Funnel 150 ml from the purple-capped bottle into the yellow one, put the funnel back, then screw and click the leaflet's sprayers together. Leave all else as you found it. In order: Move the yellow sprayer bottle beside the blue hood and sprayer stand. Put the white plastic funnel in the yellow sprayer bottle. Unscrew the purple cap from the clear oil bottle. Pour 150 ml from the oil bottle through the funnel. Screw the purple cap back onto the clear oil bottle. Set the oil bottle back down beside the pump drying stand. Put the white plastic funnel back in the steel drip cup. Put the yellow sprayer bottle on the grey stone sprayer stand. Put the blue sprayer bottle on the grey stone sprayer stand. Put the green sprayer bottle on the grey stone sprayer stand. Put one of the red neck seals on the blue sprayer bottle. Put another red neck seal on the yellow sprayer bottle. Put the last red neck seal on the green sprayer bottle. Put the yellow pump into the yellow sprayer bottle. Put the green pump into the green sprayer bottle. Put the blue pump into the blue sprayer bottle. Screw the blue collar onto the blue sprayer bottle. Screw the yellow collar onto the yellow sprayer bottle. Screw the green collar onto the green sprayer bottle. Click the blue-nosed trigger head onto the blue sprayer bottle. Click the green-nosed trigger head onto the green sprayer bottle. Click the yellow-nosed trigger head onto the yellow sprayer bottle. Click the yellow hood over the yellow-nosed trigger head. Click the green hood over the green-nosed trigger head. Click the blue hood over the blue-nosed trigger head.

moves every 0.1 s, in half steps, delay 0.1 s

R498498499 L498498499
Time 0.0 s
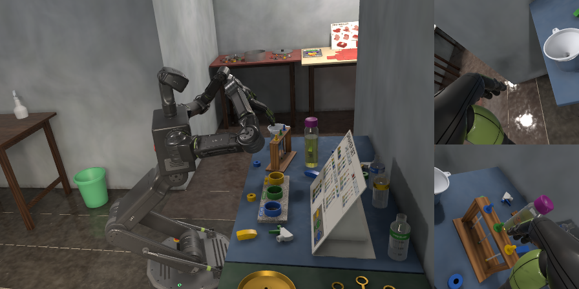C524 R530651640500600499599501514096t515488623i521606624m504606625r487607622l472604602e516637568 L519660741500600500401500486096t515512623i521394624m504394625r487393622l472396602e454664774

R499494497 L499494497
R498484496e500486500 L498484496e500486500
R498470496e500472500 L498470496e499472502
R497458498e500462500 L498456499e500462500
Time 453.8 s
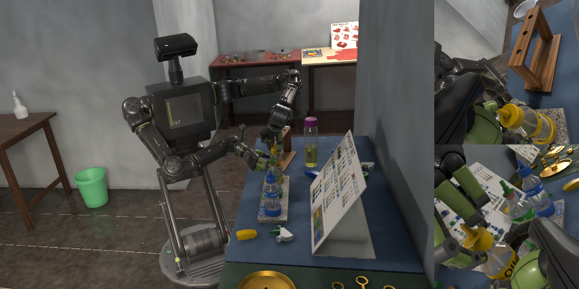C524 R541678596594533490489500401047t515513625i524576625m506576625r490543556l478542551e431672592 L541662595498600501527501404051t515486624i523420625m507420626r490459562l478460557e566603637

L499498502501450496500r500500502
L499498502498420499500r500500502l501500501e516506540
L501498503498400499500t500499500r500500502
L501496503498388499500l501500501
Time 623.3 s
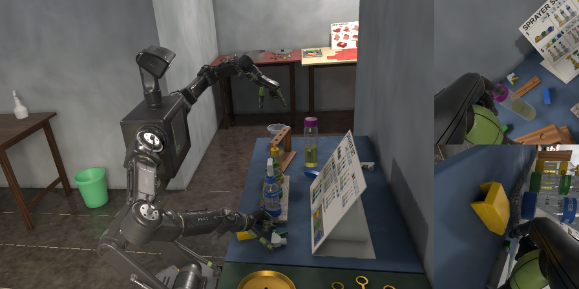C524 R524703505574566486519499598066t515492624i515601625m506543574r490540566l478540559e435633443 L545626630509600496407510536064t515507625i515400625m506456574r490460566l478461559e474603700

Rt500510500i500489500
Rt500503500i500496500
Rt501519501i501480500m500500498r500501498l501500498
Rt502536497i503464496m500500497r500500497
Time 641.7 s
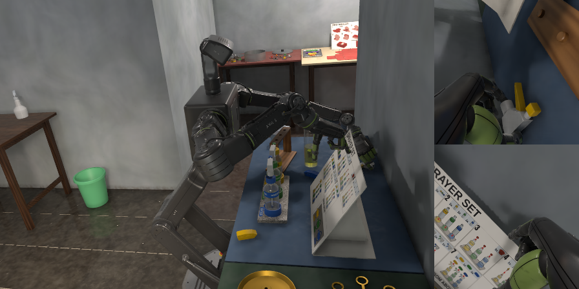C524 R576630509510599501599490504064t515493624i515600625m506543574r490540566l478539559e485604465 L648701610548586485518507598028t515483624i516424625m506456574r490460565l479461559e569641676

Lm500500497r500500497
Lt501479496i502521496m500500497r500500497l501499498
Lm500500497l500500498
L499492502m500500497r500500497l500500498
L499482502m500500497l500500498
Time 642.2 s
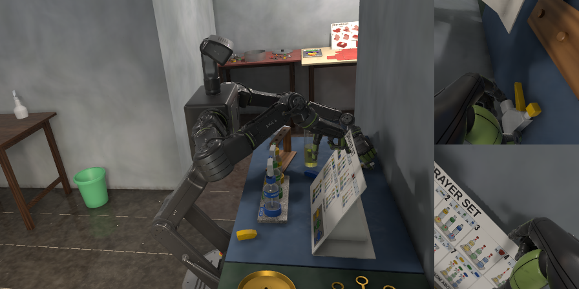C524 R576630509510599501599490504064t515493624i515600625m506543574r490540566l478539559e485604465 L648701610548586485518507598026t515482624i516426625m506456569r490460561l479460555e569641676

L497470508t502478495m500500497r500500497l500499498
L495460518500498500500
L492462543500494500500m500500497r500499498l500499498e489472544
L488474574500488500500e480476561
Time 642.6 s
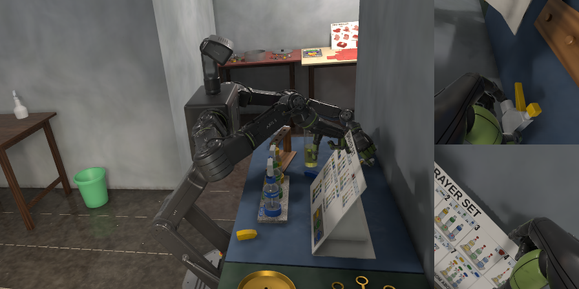C524 R576630509510599501599490504064t515493624i515600625m506543574r490540566l478539559e485604465 L648696612548586485517507598026t515482624i516426625m506456565r490460558l479460553e569638679

L485488599499486502500e465486573
L480502615499484502500m500499499r499499499l500499499e455496576
L481506606500484500500e459498564
L486504585500488500500e466496547
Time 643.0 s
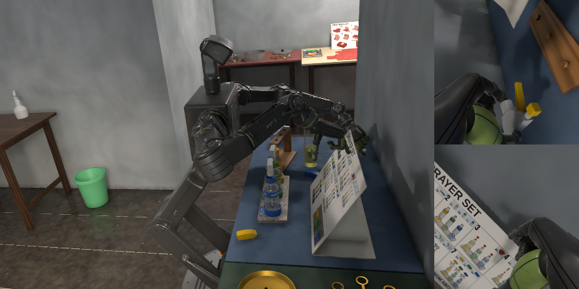C524 R576630509510599501599490504064t515493624i515600625m506543574r490540566l478539559e485604465 L645693632549586490507507599026t515482624i516426625m506456563r490459557l478459551e562634695

L491504552500492500500r500499499
L496502524
hold
hold
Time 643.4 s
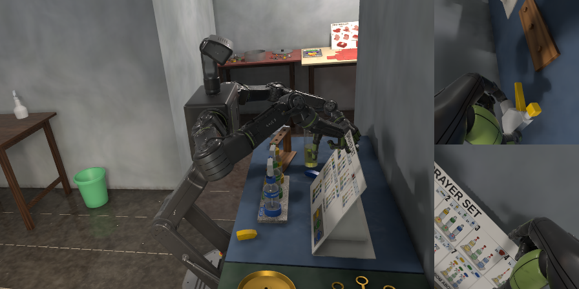C524 R576630509510599501599490504064t515493624i515600625m506543574r490540566l478539559e485604465 L643694644550586493501507600027t515482624i516426625m506455563r490458556l478458551e556634702

hold
L498498499502498501500
L498502499502496504500
L500506500503496502500
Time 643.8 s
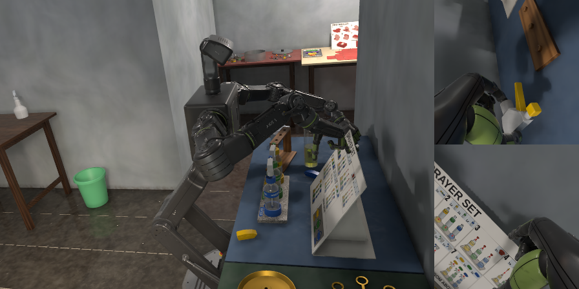C524 R576630509510599501599490504064t515493624i515600625m506543574r490540566l478539559e485604465 L643694644550587494500507600027t515482624i516426625m506455563r490458556l478458551e556633702

L499508502
L497508501
L497510501
L498510499
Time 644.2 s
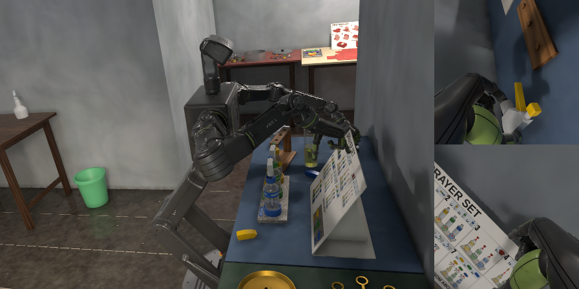C524 R576630509510599501599490504064t515493624i515600625m506543574r490540566l478539559e485604465 L643696644549587496498505600027t515482624i516426625m506455563r490458556l478458551e557634701

L498510499
L497510501
L497510501
L499508502
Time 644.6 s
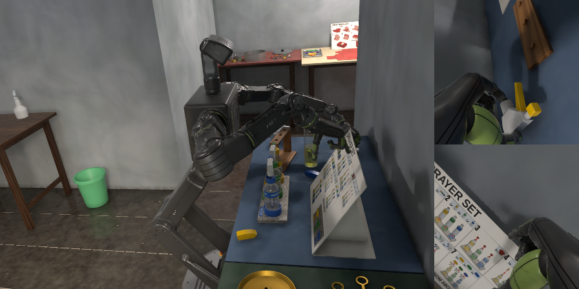C524 R576630509510599501599490504064t515493624i515600625m506543574r490540566l478539559e485604465 L643699644549587496498505600027t515482624i516426625m506455563r490458556l478458551e557635700

L499508502
L499506502
L498502499
hold
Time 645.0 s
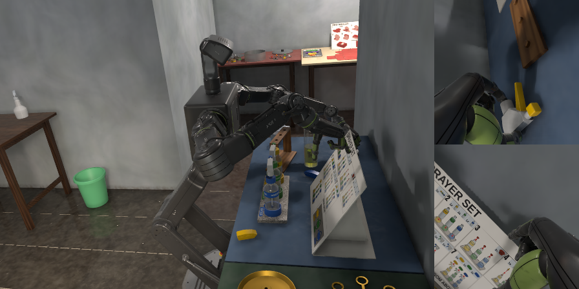C524 R576630509510599501599490504064t515493624i515600625m506543574r490540566l478539559e485604465 L643701644549587496498505600027t515482624i516426625m506455563r490458556l478458551e557637700

hold
L497498501
hold
Lt502481496i501517496
Lt501492499i500507499
Lt500501500i500499500
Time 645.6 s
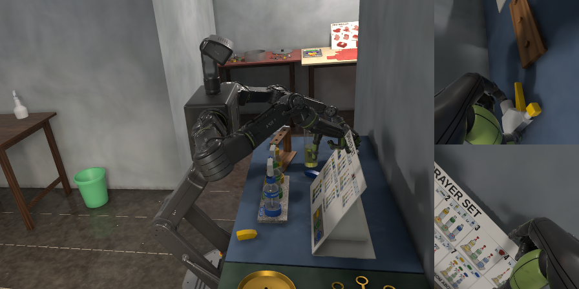C524 R576630509510599501599490504064t515493624i515600625m506543574r490540566l478539559e485604465 L643701644549587496498505600027t515482624i516426625m506455563r490458556l478458551e557637700

Lt500503500i501497500
Lt500504500i501496500
Lt500510500i500490500m500501504r500500503l501502502
Lm500501506r500501504l501502503
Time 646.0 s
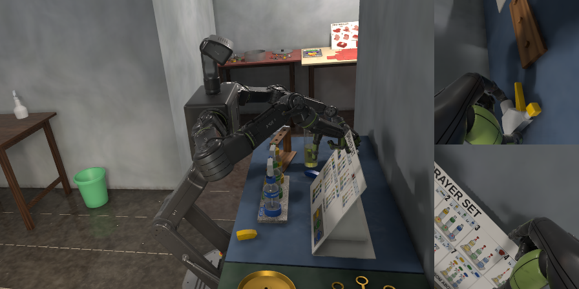C524 R576630509510599501599490504064t515493624i515600625m506543574r490540566l478539559e485604465 L643701644549587496498505600032t515485624i516422625m506455563r490458556l478458551e557637700

Lt500505500m500500506r500502507l501502506
Lm500500506l500501505
Lm500500505r500500504l500501503
Lm500501504r500500502l500500502
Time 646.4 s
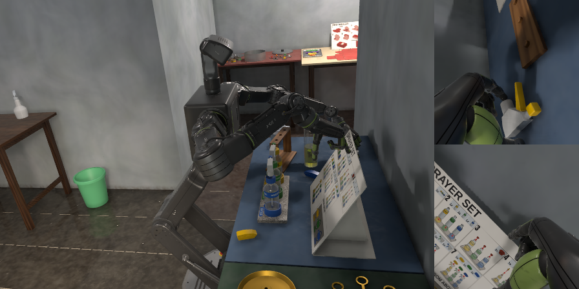C524 R576630509510599501599490504064t515493624i515600625m506543574r490540566l478539559e485604465 L643701644549587496498505600043t515493624i516414625m506456570r490460563l479461557e557637700

L499488502r500500502l500500502
L499474502m500500501
L499454502r500500501
L497436501
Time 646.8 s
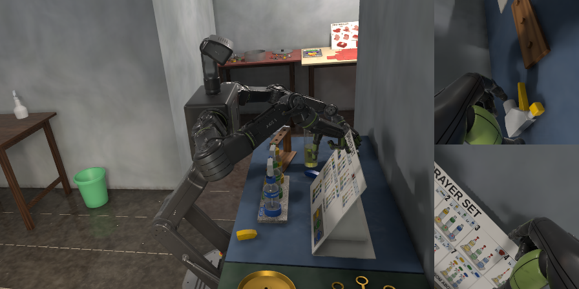C524 R576630509510599501599490504064t515493624i515600625m506543574r490540566l478539559e485604465 L643699644549587496498505600043t515493624i516414625m506457574r490459565l478461559e557636700

L498434499e503466509
L498446499e503468507
L497466501
hold
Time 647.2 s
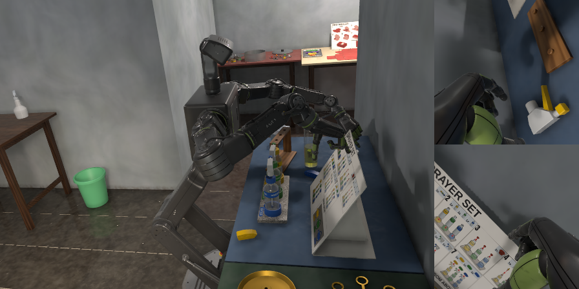C524 R576630509510599501599490504064t515493624i515600625m506543574r490540566l478539559e485604465 L643686644549587496498505600043t515493624i516414625m506456574r490459565l478461559e557629703

hold
hold
L499490502494492508500t500509500i500491500
L499480504488480514500t500516500i500483500
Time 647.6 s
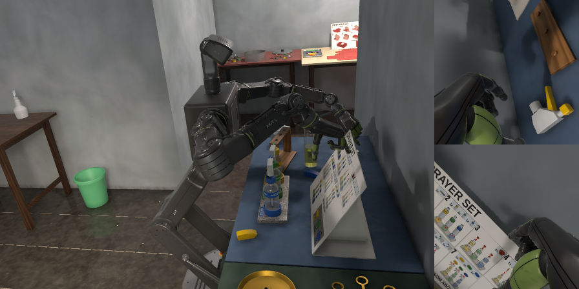C524 R576630509510600501599490504064t515493624i515600625m506543574r490540566l478539559e485604465 L643685644549587496498505600043t515493624i516414625m506456574r490459565l478461559e557628703

L500472507482468519500i500486499
L499466509476460525500t500508499
L498464511474458528500
L497468512472456530500
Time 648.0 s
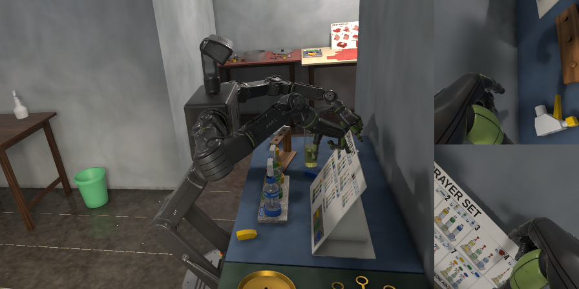C524 R576630509510599501599490504064t515493624i515600625m506543574r490540566l478539559e485604465 L642680646537593494475516596067t515508624i515398624m506456574r490459565l478461559e556626705

L497474515472454530500
L496482517472454530500e488482514
L495490518472454530500e492482512
L495498518472454530500
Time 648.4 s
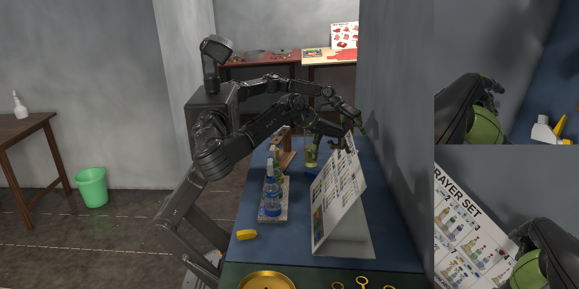C524 R576630509510599501599490504064t515493624i515600625m506543574r490540566l478539559e485604465 L641675648519597483441525577067t515509624i515397624m506456574r490459565l478461559e553622708

L495504518472454530500
L495508518472454530500
L494518515472454530500
L493528514472456530500
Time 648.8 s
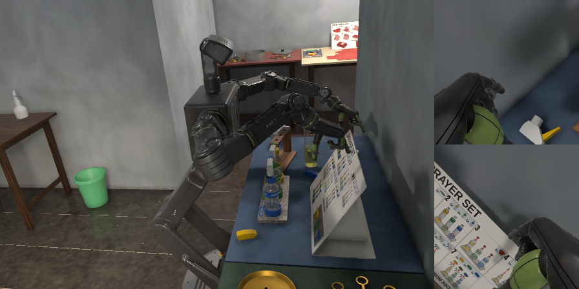C524 R576630509510599501599490504064t515493624i515600625m506543574r490540566l478539559e485604465 L640676652505594467414521546068t515509624i515397624m506456574r490459565l478461559e551620710

L494534513474456528500
L495534511475458526500
L496526509480466522500e504496498
L497520508486474517500e501492498
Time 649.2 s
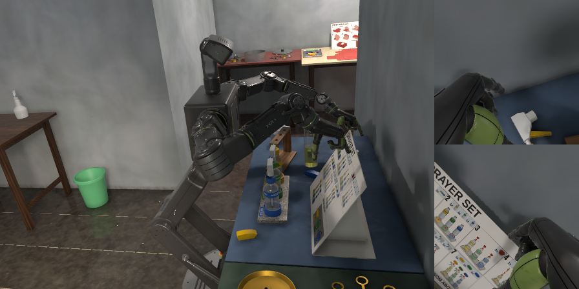C524 R576630509510599501599490504064t515493624i515600625m506543574r490540566l478539559e485604465 L639683654499586450401507513068t515509624i515397624m506456574r490459565l478461559e550621711

L498508503492486509500e501496498
hold
hold
hold
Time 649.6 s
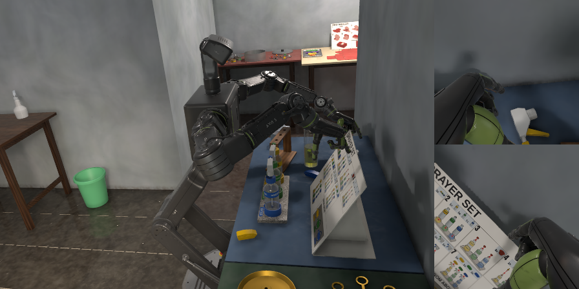C524 R576630509510599501599490504064t515493624i515600625m506543574r490540566l478539559e485604465 L639686654499582443400499500068t515509624i515397624m506456574r490459565l478461559e550620711

hold
hold
hold
L498498499
hold
L498498499
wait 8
L498508496
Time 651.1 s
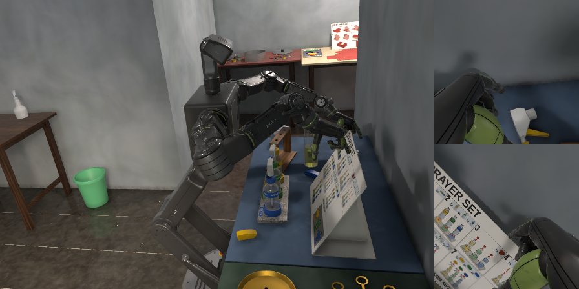C524 R576630509510599501599490504064t515493624i515600625m506543574r490540566l478539559e485604465 L639686654499583443400499501068t515509624i515397624m506456574r490459565l478461559e550620711

L496520492
L496536488
L497546486501498498500
L497548483
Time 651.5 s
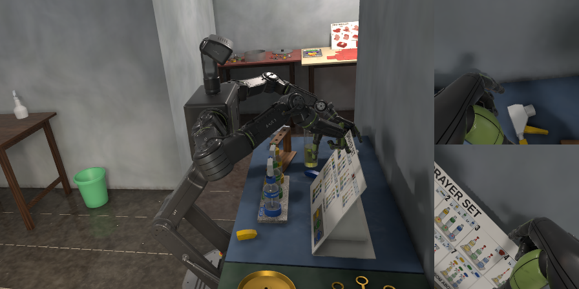C524 R576630509510599501599490504064t515493624i515600625m506543574r490540566l478539559e485604465 L639692652499583444400499500068t515509624i515397624m506456574r490459566l478461559e551622710

L497544486
L498532489500500500500
L499518494
L499506497
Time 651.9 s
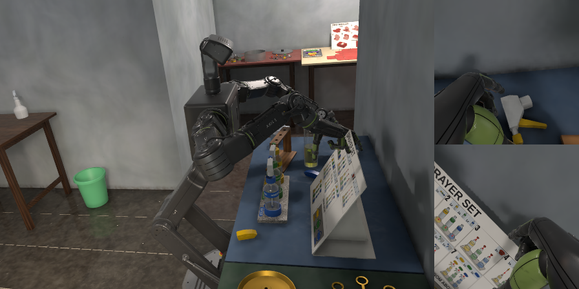C524 R576630509510599501599490504064t515493624i515600625m506543574r490540566l478539559e485604465 L638701650499583444400499500068t515509624i515397624m506456574r490459566l478461559e554627707

hold
L497498501
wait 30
Lt500487501i500515501
Lt500486501i500516501
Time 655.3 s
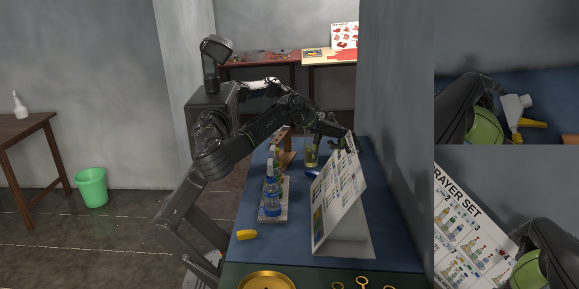C524 R576630509510599501599490504064t515493624i515600625m506543574r490540566l478539559e485604465 L638701649500583444400499500068t515509624i515397624m506456574r490459566l478461559e554627706

Lt500487500i500514500
Lt500499500i499500500
Lt500487501i500514501m500500499r500500499l501500499
Lt501470499i502531498m500500497r500500497l501500497
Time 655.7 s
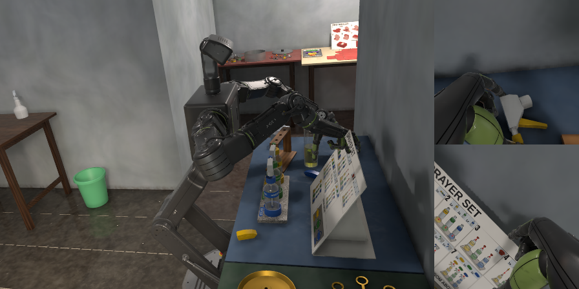C524 R576630509510599501599490504064t515493624i515600625m506543574r490540566l478539559e485604465 L638701649500583444400499500052t515500624i515409625m506456574r490459566l478461559e554627706

Lt502457494i504543492
Lt502457494m500500497r500500497l501500497
Lt503456493i504542491m500500497r500500497l501499498
Lm500500497l500499498
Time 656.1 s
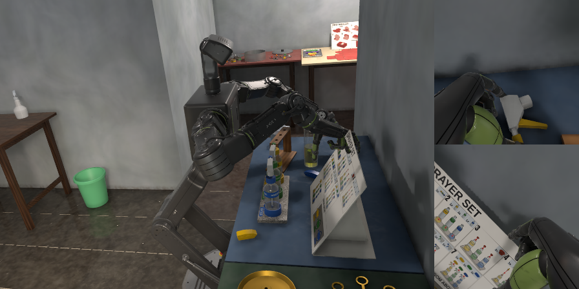C524 R576630509510599501599490504064t515493624i515600625m506543574r490540566l478539559e485604465 L638701649500583444400499500049t515498625i515412626m506456570r490460562l479461556e554627706

L498492499m500500497r500500497l500500498
L498482499m500500497l500500498
L499466502i504543491m500500497r500499497l500499498
L499444502e499464509
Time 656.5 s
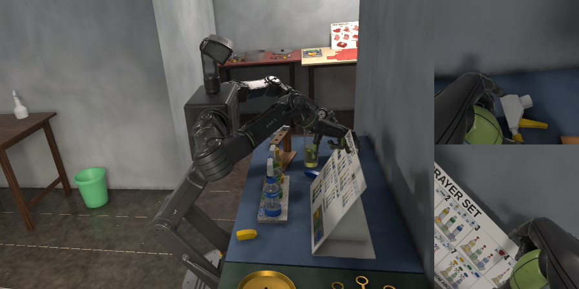C524 R576630509510599501599490504064t515493624i515600625m506543574r490540566l478539559e485604465 L638699649499583444400499500049t515498625i515411626m506456566r490460559l479460553e554626707

L498430499m500500497l500499499e495454511
L498430499m500499498r499499499l500499499e493458510
L498446499e495476507
L497472501
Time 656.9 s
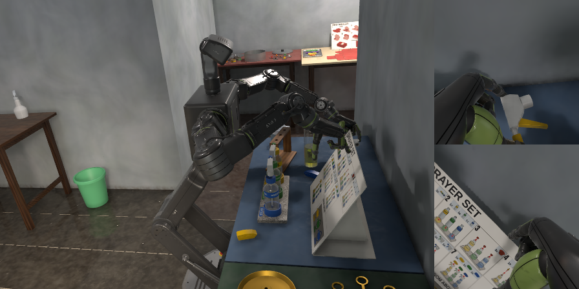C524 R576630509510599501599490504064t515493624i515600625m506543574r490540566l478539559e485604465 L639685649500583444400500500049t515498625i516411626m506456563r490458557l478459552e553618709

Lm500499499r500499499
hold
hold
B498501500
R497498501 B491506500
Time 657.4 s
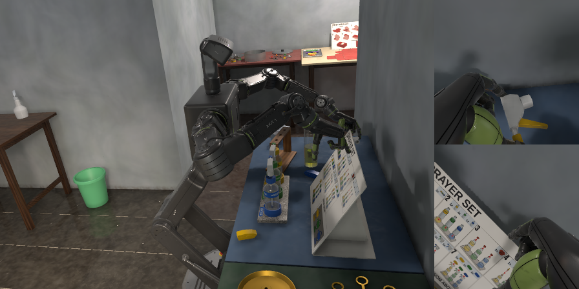C524 R576630509510599501599490504064t515493624i515600625m506543574r490540566l478539559e485604465 L638684649499583444400499500050t515498625i516411626m506455562r490457556l478458551e552617710

B481514501
B470521501
B461527501
B455532501
